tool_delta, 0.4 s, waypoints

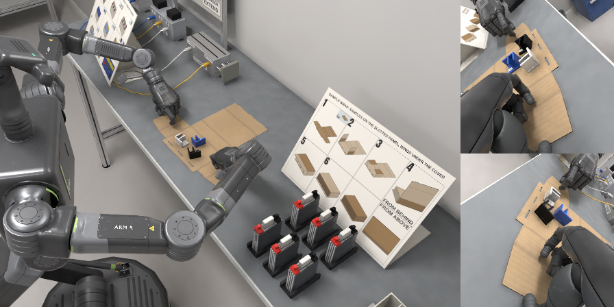R -23 1051 904, -6 99 8, -61 -10 78, 36, tips 15 11 111, 15 81 112, 6 44 74, -10 40 66, -22 39 59. L -227 1050 1162, 6 99 -8, -62 10 78, 36, tips 15 -11 111, 15 -81 112, 6 -43 74, -10 -41 66, -21 -40 59. Base. Camera 1055, 0 72 69, 100 0 0

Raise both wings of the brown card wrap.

R500504498499500500498t499502500i500500500m500500500r500500500l500500500 L500497498501500500496t500496500m500499500r500500499l500500500 B500500500
